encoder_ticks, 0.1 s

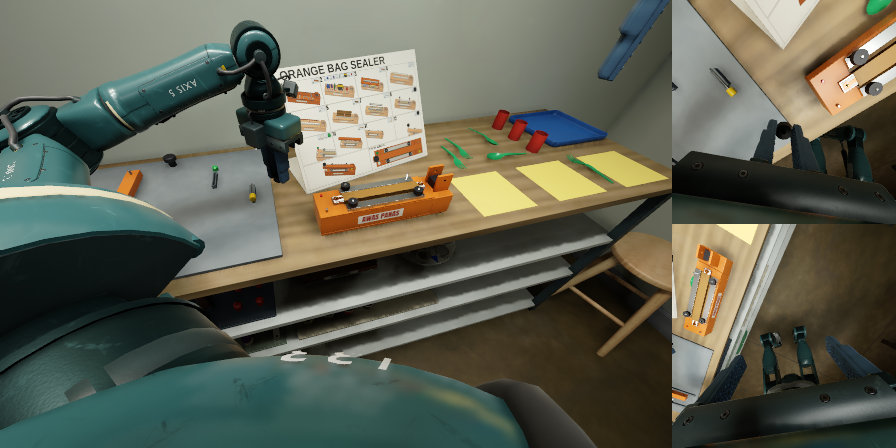R joints 149 14 -119 77 -34 97 -129, 411 -65 384, 0 0 -100, 0 -100 0, 110. L joints 72 77 -57 112 -88 106 33, 384 383 143, 0 0 -100, -1 -100 0, 21. Torso joints 329. Base. Head 34 46. Camera 96 46 438, 57 39 -72, 57 -82 0
3738,2211,698,2924,1658,3152,582,110,2869,2926,1397,3323,1048,3255,2427,21,329,0,0,2048,2440,2569

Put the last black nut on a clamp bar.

3738,2211,698,2926,1658,3151,583,110,2915,2802,1357,3247,1012,3275,2507,0,330,0,0,2048,2439,2569
